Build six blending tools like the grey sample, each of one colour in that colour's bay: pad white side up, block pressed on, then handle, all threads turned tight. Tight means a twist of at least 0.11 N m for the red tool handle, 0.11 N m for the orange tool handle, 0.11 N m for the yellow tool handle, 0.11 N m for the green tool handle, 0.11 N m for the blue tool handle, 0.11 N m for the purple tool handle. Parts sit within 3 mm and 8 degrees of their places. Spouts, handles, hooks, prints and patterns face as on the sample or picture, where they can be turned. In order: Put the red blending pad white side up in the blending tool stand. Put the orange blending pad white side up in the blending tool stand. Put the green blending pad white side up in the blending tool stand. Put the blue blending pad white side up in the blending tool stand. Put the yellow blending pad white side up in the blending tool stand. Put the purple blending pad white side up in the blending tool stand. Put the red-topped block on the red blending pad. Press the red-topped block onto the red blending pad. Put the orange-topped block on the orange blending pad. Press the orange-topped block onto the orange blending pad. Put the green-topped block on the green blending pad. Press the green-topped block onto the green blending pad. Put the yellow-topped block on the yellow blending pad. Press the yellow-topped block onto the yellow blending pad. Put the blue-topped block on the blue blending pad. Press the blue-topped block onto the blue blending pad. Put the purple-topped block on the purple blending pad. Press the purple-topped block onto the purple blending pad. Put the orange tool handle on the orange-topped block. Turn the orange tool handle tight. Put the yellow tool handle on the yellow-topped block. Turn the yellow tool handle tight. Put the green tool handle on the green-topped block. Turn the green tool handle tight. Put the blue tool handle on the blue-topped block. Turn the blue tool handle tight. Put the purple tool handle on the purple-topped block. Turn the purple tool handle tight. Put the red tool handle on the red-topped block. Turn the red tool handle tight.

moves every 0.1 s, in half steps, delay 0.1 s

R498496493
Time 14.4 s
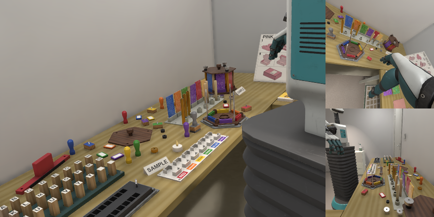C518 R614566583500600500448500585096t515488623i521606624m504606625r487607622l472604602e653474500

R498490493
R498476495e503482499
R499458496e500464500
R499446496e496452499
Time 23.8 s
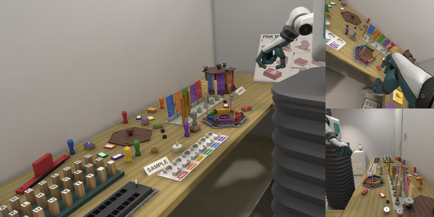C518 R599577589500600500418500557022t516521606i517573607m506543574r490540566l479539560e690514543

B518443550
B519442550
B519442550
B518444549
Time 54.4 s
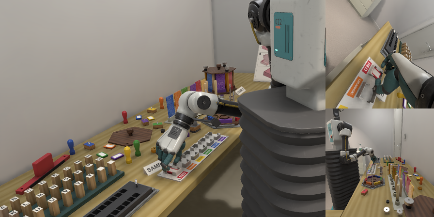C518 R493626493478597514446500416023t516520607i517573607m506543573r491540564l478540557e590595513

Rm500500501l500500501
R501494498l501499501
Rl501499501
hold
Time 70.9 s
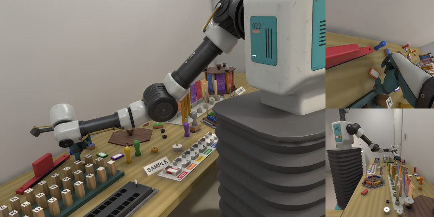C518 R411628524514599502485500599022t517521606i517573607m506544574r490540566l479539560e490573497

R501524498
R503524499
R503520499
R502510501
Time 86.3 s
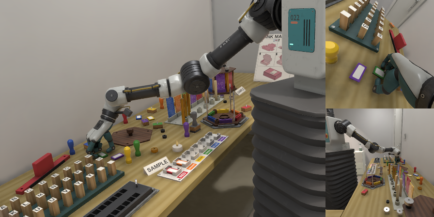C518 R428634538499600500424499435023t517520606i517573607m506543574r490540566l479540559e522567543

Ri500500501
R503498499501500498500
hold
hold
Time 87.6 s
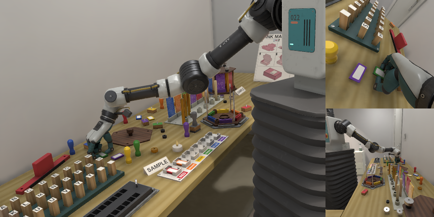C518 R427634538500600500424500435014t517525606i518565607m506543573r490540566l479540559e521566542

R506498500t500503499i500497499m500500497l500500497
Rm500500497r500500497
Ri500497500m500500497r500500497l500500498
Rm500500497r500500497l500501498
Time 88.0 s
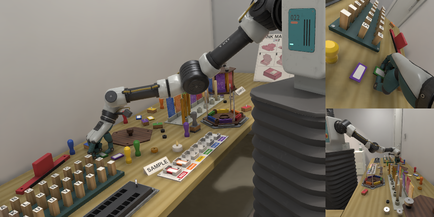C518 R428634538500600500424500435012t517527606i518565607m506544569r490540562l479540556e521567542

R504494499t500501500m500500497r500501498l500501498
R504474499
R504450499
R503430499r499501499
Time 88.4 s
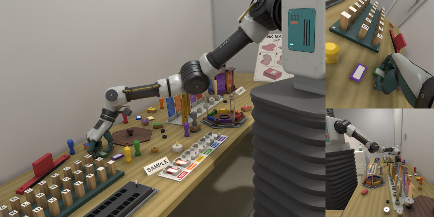C518 R428630538500600500424500435012t517527606i518565608m506544566r490541560l478541554e523567545

R504432499
R503452499
hold
hold
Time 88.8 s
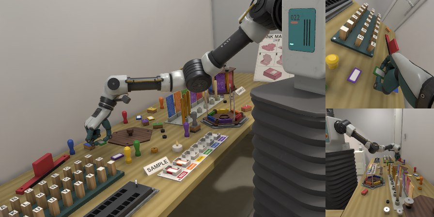C518 R428621538500600500424500435012t517527606i518565608m506544566r490542559l478541554e524567548

R503496499
hold
B497496500
B491490500
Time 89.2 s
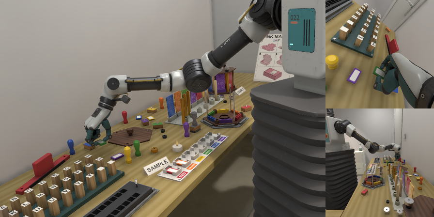C518 R428621538500600500424500435012t517527606i518565608m506544566r490542559l478541554e524567549

B485482500
B480476499
B477472499
B475470499
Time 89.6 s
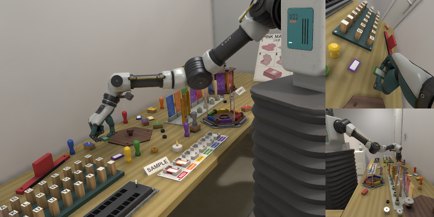C518 R431621551500600500424500435012t517527606i518565608m506544566r490542559l478541554e528567562

B475471499
B477473499
B481478499
B487484500
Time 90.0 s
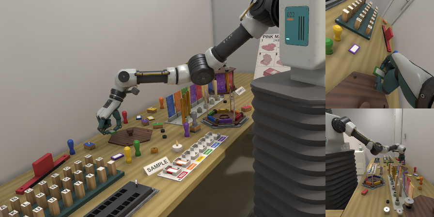C518 R435621566500600500424500435012t517527606i518565608m506544566r490542559l478541554e532567575

B493491500
hold
hold
hold
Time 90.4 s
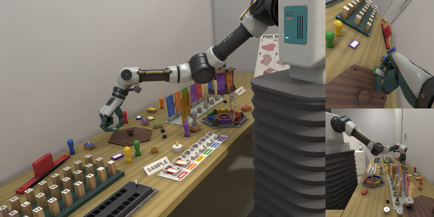C518 R436621568500600500424500435012t517527606i518565608m506544566r490542559l478541554e532567578

hold
hold
hold
hold
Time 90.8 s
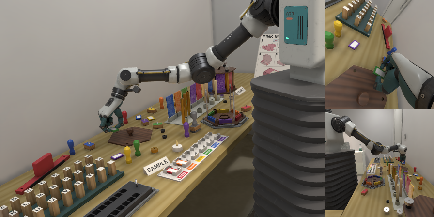C518 R436621568500600500424500435012t517527606i518565608m506544566r490542559l478541554e532567578

hold
hold
R530494487500498500500
R560494475500496500500
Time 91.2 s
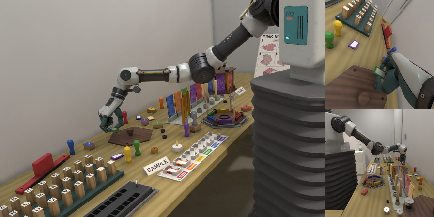C518 R437621567500600500424500435012t517527606i518565608m506544566r490542559l478541554e534568580

R587494463500492500500
R602492453500490500500
R607492449500490500500
R605492448498490499500
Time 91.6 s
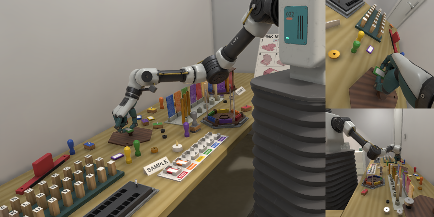C518 R457620558500600501428500431012t517527606i518565608m506544566r490542559l478541554e551572593

R605494448498490499500
R605494450500490500500
R607494451501490498500
R605492450499490497500
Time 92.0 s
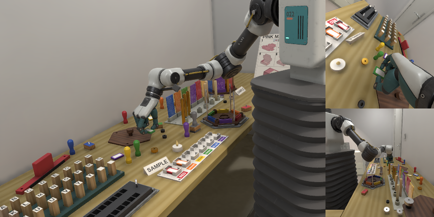C518 R479619548499600501433500426012t517527606i518565608m506544566r490542559l478541554e565571604

R602494452498492499500
R603494450500490500500
R604496448501490498500
R603498450501490498500
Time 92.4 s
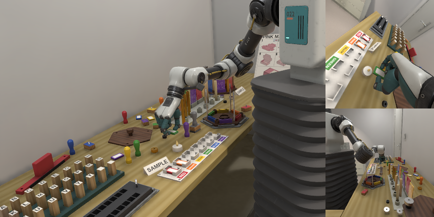C518 R501618537500600500438500421012t517527606i518565608m506544566r490542559l478541554e578573605

R598510452500492500500
R588522457500492500500
R555536471
R522540487501496498500
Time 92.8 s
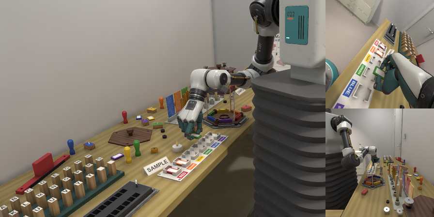C518 R518623529499600500442500418012t517527606i518565608m506544566r490542559l478541554e598585590

R501530496
R496514499
hold
R501500498
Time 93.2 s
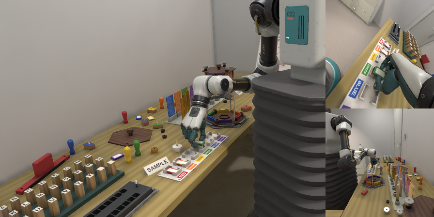C518 R518627529500600500443500418012t517527606i518565608m506544566r490542559l478541554e600586588

hold
hold
hold
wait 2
R497498497
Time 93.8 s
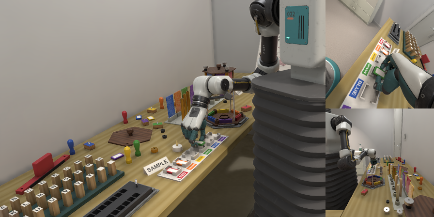C518 R519627529500600500443500418012t517527606i518565608m506544566r490542559l478541554e600586588

R495500496
hold
hold
hold
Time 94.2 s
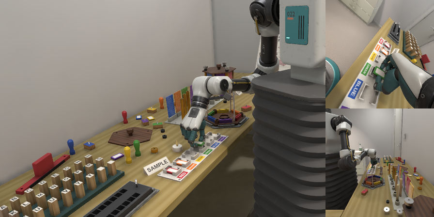C518 R518627529500600500443500418012t517527606i518565608m506544566r490542559l478541554e599586587

R499500496500502500500
R499504496
R499508497
R499512497
R501516498
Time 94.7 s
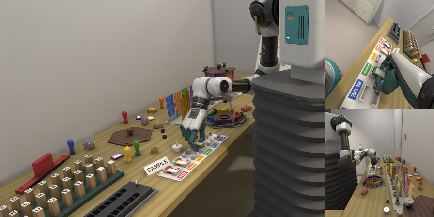C518 R518629529500600500443500418012t517527606i518565608m506544566r490542559l478541554e600586586

R501516498
R501512498
R499508497
hold
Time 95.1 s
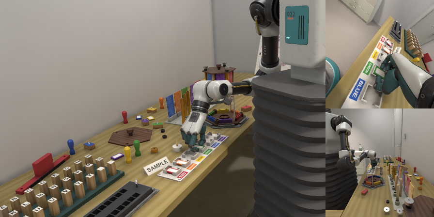C518 R518632529500600500443500418012t517527606i518565608m506544566r490542559l478541554e601587584

hold
hold
R501498498499502502500i500498499
Rt500499500i500499500
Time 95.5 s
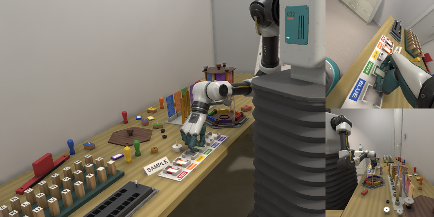C518 R518633529499600500442500418012t517527606i518565608m506544566r490542559l478541554e602587584

R501496496500502500500t500498500i500502500
R499494496t499495501i499505500
R499488497t499493501i499508500m500500502r500500502l500500501
R499480497t499495500m500500505r500498503l500500502
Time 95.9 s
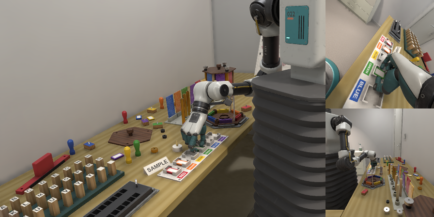C518 R518632529499600500441500419017t517524607i517568608m506544566r490542559l478541554e602587584

R501470498t500498499m500500506r500499505
R501466498m500500505r500499504l500500502
R501468498m500500503
R499476497r500500502l500500502
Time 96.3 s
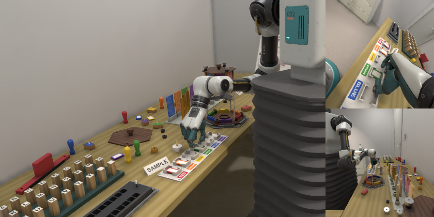C518 R518626529499600500441499419023t516520606i516573608m506543573r490540565l478541557e600586587

R499486497
hold
Rl501499501
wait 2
R499486497
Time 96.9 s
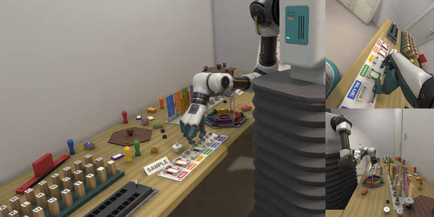C518 R518624529499600500441500419023t517520606i516573608m506543574r490540566l478540559e599585588

R499474497l500499501
R501478498
hold
hold
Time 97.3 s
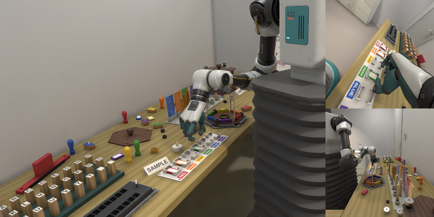C518 R518621529499600500441500419023t517520606i516573608m506543574r490540566l478539560e598584591

hold
B500500495
B500500482
B501500464
B501500449
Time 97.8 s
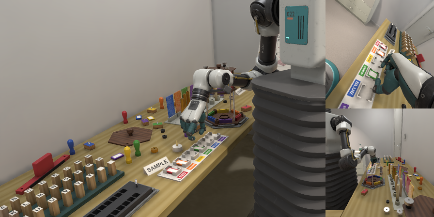C518 R519621532499600500439500421023t517520606i516573608m506543574r490540566l478539560e602584591

B501501440
R499498496 B500501440
B501500446
B501500462
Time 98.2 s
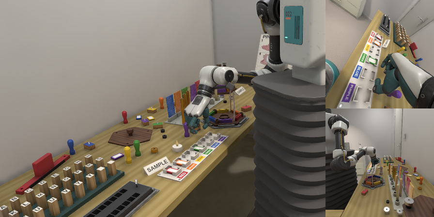C518 R524621547499600500426500433023t517520606i516573608m506543574r490540566l478539560e616585591

B500500480
hold
hold
R475488510502504501500 B500500500
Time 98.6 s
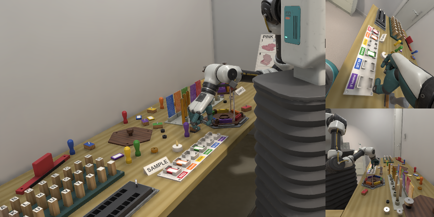C518 R526621552499600500423500437023t517520606i516573608m506543574r490540566l478539560e619585590

R446478525502510501500
R424470541502514501500
R412466549502516501500
R408474556503516503500
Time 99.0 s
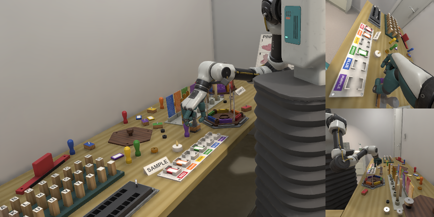C518 R517617557499600501419500441023t517520606i516573608m506543574r490540566l478539560e610582598

R410488561505518504500
R414496567506518502500
R418498569504518501500
R421500574503518503500
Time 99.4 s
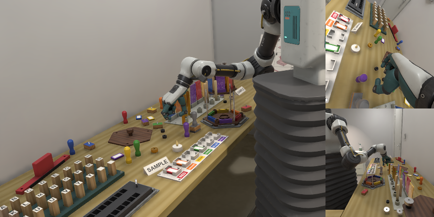C518 R496614572498600504412501453023t517520606i516573608m506543574r490540566l478539560e592577605

R422502581505520504500
R428500583506520502500
R433500587506520502500
R438500590506518502500
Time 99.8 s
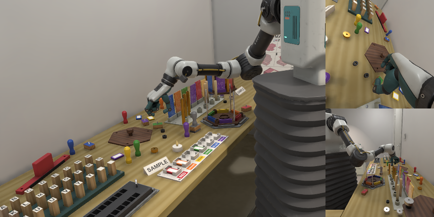C518 R480615590498600507406501466023t517520606i516573608m506543574r490540566l478539560e581574605

R442500592506518502500
R447500596506518502500
R453500596506518502500
R458500600506518502500
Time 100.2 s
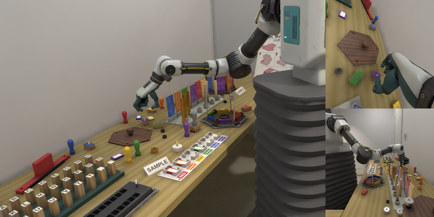C518 R468616611499600510402501479023t517520606i516573608m506543574r490540566l478539560e570571605

R462504601506518502500
R467516599506518502500
R474528586506516502500
R487538555
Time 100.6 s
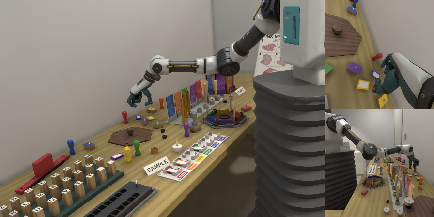C518 R460618632499599512400500492023t517520606i516573608m506543574r490540566l478539560e558566601

R498540518
R502528501
R503510497
R503500497
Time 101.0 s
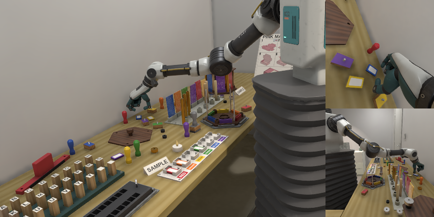C518 R458626637499599514400500494023t516520606i516573608m506543574r490540566l478539560e554566598

hold
hold
hold
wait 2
R505492498
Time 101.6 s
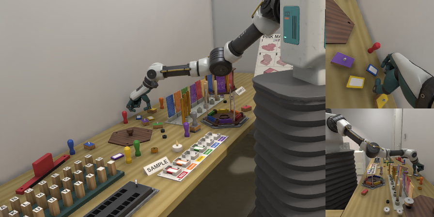C518 R459626637499599514400500494023t516520606i516573608m506543574r490540566l478539560e554566598

R508492496
hold
hold
hold
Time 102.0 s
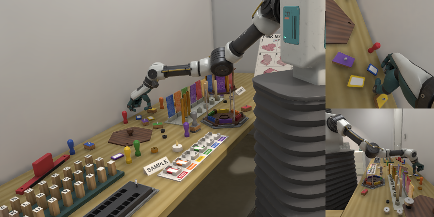C518 R459626637499599514400500494023t516520606i516573608m506543574r490540566l478539560e555567599

R496506492
R492516487
R492524482500498500500
R495524485
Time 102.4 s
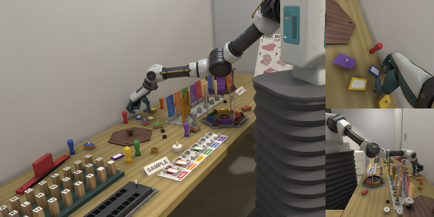C518 R458628635499599514400500494023t516520606i516573608m506543574r490540566l478539560e554567597

R497524490
R501522496
R503512497
hold
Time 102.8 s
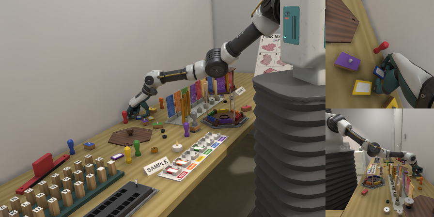C518 R456634634499599514400500493022t516520606i517573607m506543574r490540566l478539560e549566593

hold
Rt501505500i501496500
hold
R505498498i500496500
Rt500502500i500496501
